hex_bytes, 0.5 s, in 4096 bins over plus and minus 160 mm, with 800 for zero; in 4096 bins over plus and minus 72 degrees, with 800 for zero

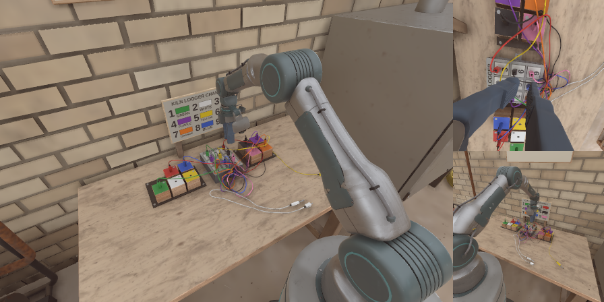R 1 585 775, 3 100 -7, 34 -8 -94, 19. Base. Camera 760, -2 64 77, 100 3 0

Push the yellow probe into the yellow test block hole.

E0DB2E932743A589198DE800800800
